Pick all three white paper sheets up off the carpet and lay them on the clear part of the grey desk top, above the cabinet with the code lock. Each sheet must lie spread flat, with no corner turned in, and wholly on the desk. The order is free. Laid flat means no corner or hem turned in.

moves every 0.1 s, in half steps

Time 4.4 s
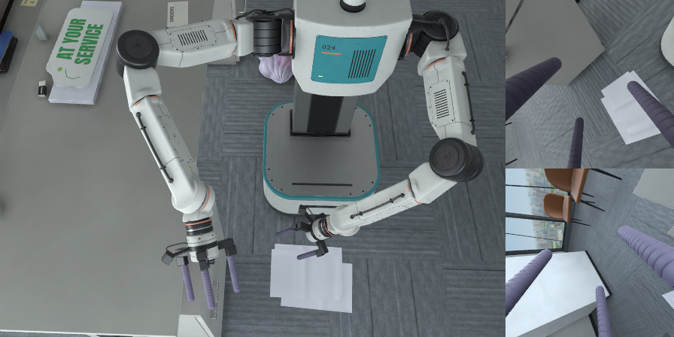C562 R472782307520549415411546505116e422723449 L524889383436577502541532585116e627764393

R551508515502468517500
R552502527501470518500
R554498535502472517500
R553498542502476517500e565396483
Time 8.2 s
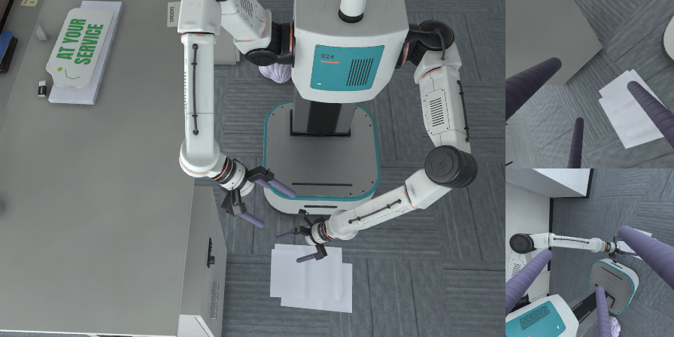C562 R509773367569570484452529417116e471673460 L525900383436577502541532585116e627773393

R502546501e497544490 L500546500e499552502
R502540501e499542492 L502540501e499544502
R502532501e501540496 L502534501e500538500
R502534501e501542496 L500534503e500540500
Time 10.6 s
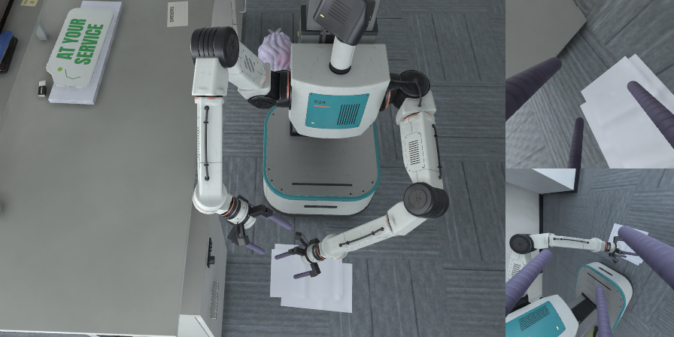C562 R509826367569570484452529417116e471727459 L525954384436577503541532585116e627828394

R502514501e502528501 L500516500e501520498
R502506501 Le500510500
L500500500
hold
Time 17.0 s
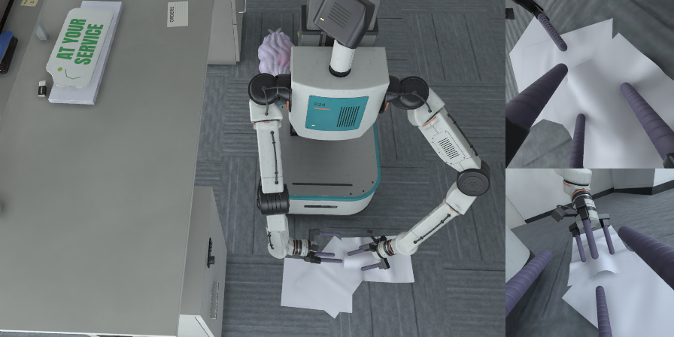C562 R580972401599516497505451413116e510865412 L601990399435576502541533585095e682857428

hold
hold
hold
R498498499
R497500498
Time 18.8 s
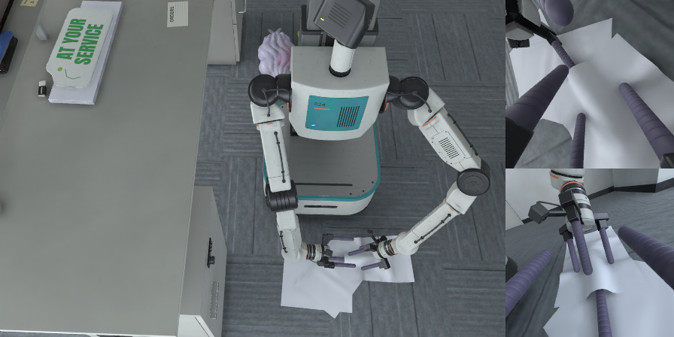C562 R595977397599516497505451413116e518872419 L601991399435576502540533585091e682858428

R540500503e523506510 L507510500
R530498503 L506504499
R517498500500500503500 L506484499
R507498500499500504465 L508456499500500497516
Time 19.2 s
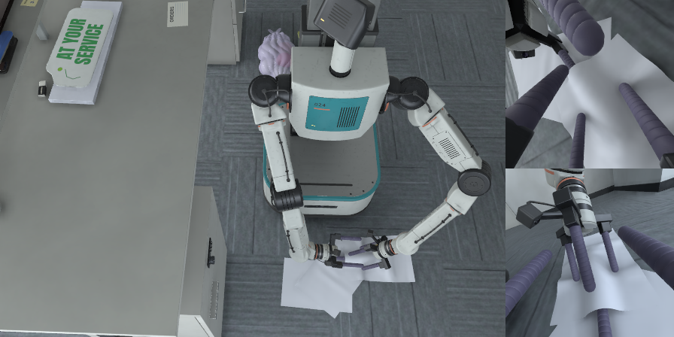C562 R603977397599516497505451413116e523872420 L602990399435576502541532585091e683856428

R503498500498502506500 L518428499
R503500500501502508460 L537416498500502500515
R506498499500500510460e501482486 L553426492
R506500502500498510460 L565440486
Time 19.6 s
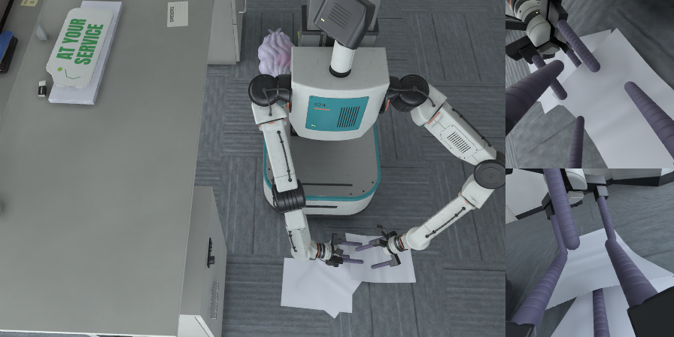C562 R604977397598522496507451413070e523868417 L608975398436577502541533585108e692841428

R504502501502500511460e502480487 L570446483
R506502499502500511460 L570448483500500500505e536460532
R503500500498500509500e500486490 L572448481e532462534
R503500502498500506500 L572446481e529464532
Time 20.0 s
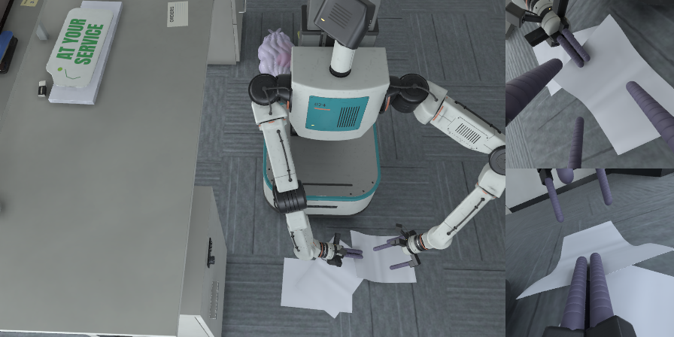C562 R605978397596529497512453413008e524864414 L624963395436577501541533585113e700830435

R501500498500500503500e492496497 L569446481e525466534
R500494500e489496494 L570448483503500500504e522470534
R490474497500500497500e484482485 L570448483
R482452497499498494500 L565450483500502500500
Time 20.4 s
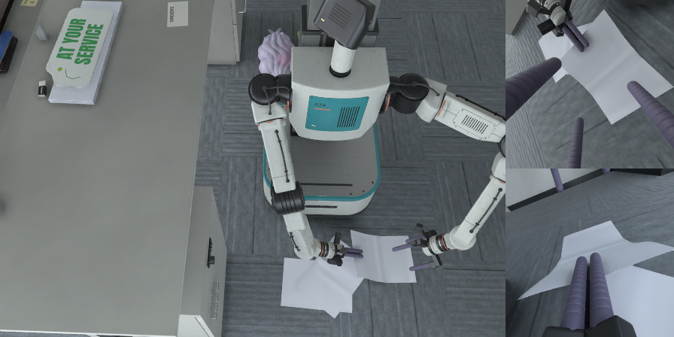C562 R605977397595531496512453413009e522861412 L640952390436577502541532586116e706823444

R475440494499496492500 L540470490
R474436495499494492500 L512490497500500500500
R468434493499492492500
R466430492498490493500e480446473
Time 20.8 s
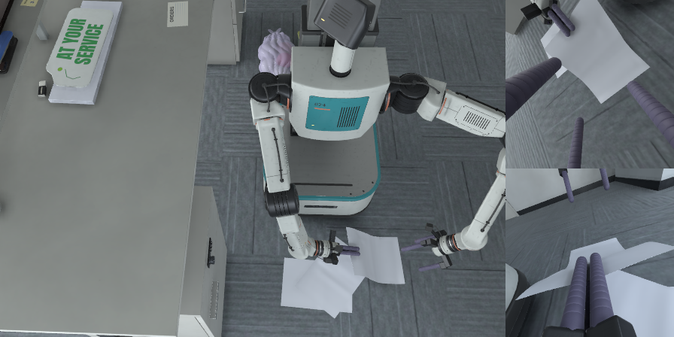C562 R599964396596527499512451414009e516850405 L647946388436577502541532585116e707821446

R460428490496488495500e485438474
R457426491495486496500e484436475
R452426487494482498500e481432478
R448424486494480501500e484428481
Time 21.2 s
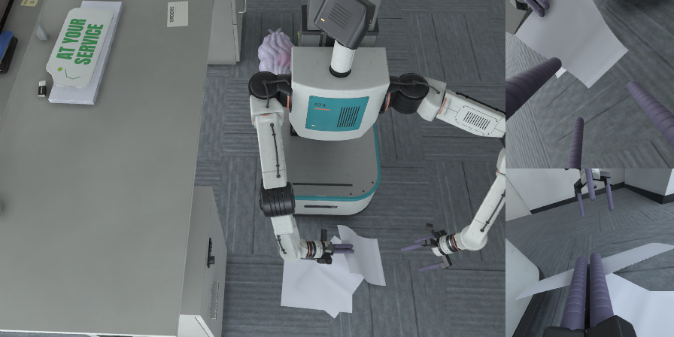C562 R589946393597524508520447417009e512834399 L647946388436577502541532585116e707821446

R445424487493476502500e494424485
R441426486492474504500e497420490
R438426483491472506500e495424494
R434426481488468506500e498424499
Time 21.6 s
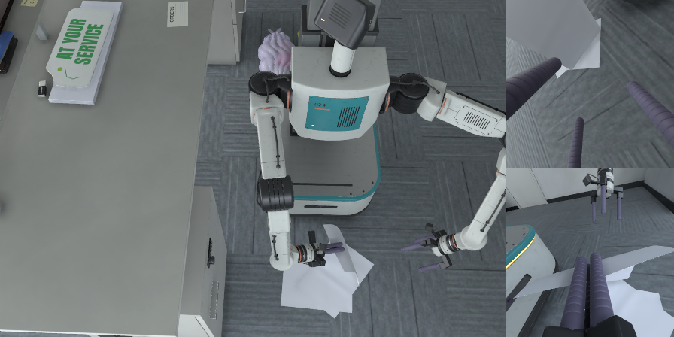C562 R576929390593529524537444426009e510815396 L647946388436577502541532585116e707821446

R432426481487468508500e503426502
R433426480488470509500e505426506
R434424481488474509500e501430508
R434422481490478510500e499428512
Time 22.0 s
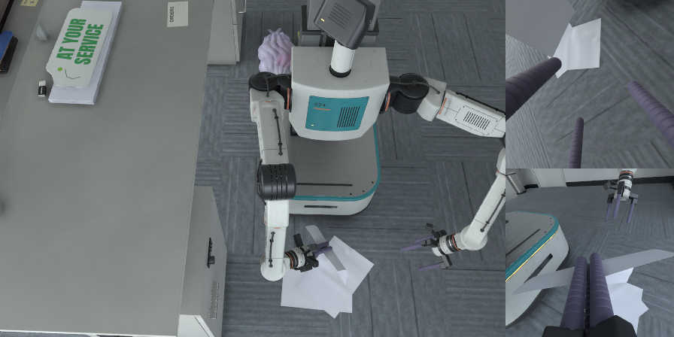C562 R561913385583539540556440442009e511797397 L647946388436577502541532585116e707821446

R436420482493484510500e498428516
R443424483493490510500
R467454490
R490484497
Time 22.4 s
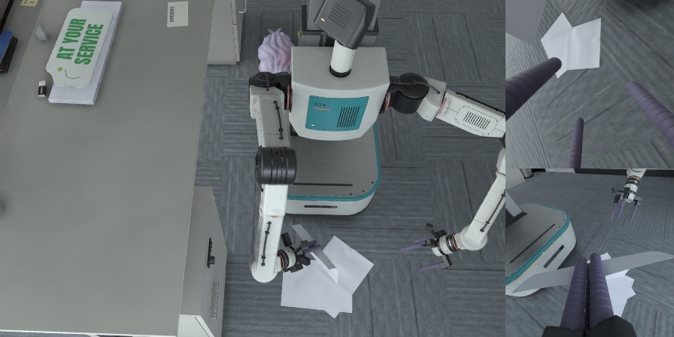C562 R549898382577547544564442450009e510783401 L647946388436577502541532585116e707821446

hold
hold
R500500500500500500500
hold
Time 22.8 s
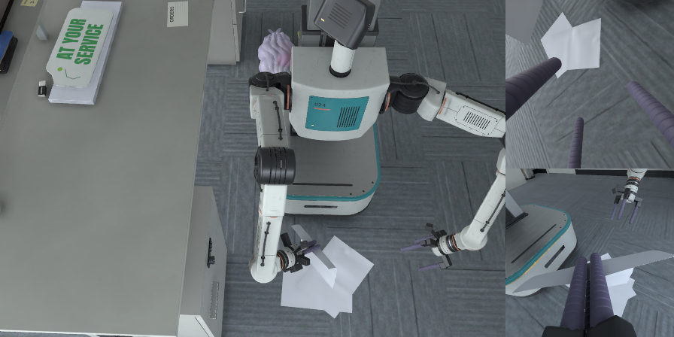C562 R549898382577546545564442450009e510783401 L647946388436577502541532585116e707821446

hold
R500498503 L497498500
hold
hold
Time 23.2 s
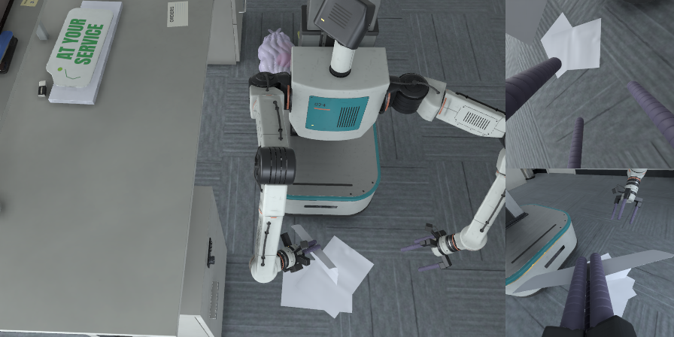C562 R549898382577546545564442450009e510783401 L647946388436577502541532585116e707821446

L500498500
hold
hold
hold
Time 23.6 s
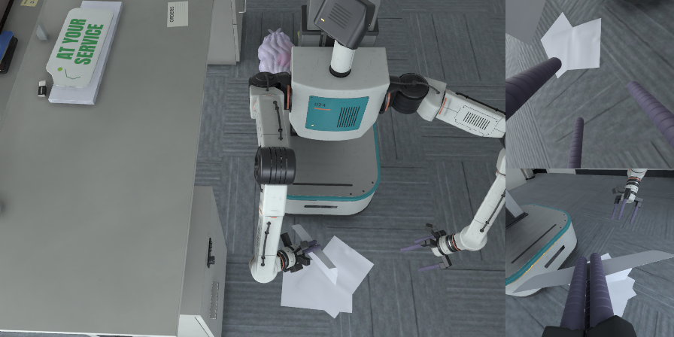C562 R549898382577546545564442450009e510783401 L647946388436577502541532585116e707821446

hold
hold
R473462492498500506500
R449424485496500512500e495436524
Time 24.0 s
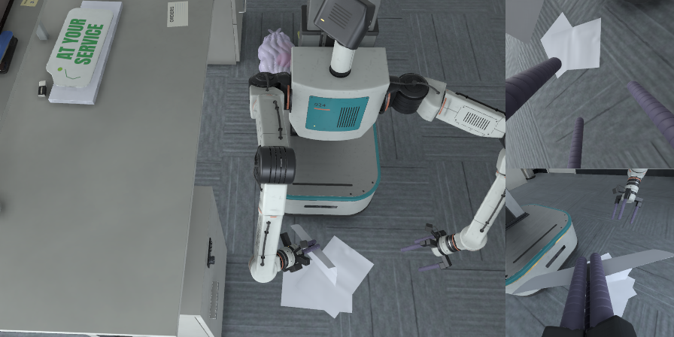C562 R547895381576547544565443450009e509780402 L647947388436577502541532585116e707821446

R442408481496504512500e496426532
R445412484499508512500
R446412482500510513500
R448408483502514514500e489434542
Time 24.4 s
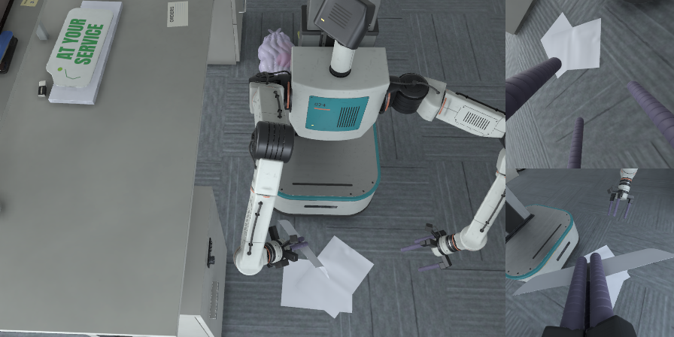C562 R536878377573555540567448448009e507763411 L647947388436577502541532585116e707821446

R451408486502518514500e495436546
R452408484502522514500e491440548 L496498499
R452408484505524514500e490442550 L479498494500494500500
R452406484506526512500e490446550 L462496491500490500500
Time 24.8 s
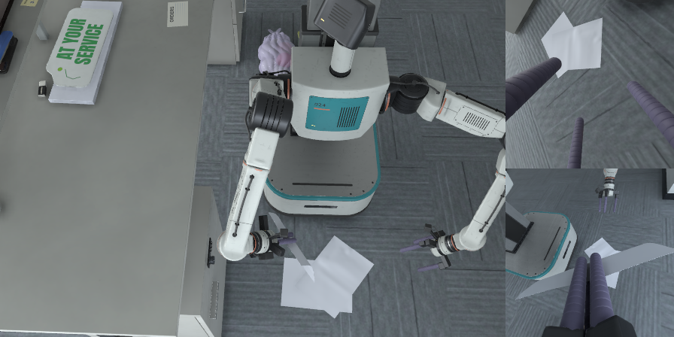C562 R525857373572563529564456437009e506748422 L646947388436577502541532586116e707821445

R454406485507528510500e487452550 L451498489500488500500
R455406484506528509500e485458551 L451500486498486499500
R456406482507528508500e481462548 L446500485498486499500
R456404482506528505500e479468544 L442498484500486500500
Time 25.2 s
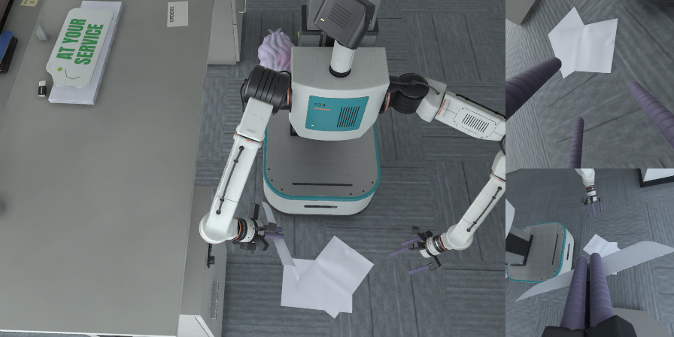C562 R513834369572568515550466420009e503737435 L634947385436577494531532590116e705821441

R457404481506528502500e476472542 L441500486500484500500
R458404479506528499500e471478538 L439500485500482500500
R461402478505528496500e468480536 L438500483500482500500
R462402477506528495500e466484535 L436502482498484499500
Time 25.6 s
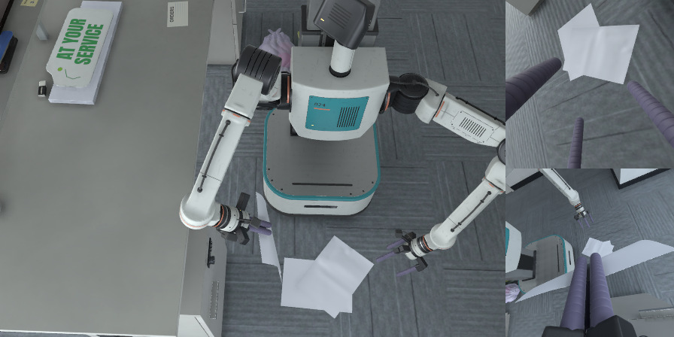C562 R504812364573568502531470410009e497731445 L620947381437577487519532593116e701821435

R462402477506528492500e464488531 L435502484498484499500
R464402475503528490500e461490528 L433504483500482500500
R465400474500528487500e461492526 L432504484499482502500
R466398472499526484500e462496524 L433504483497482500500
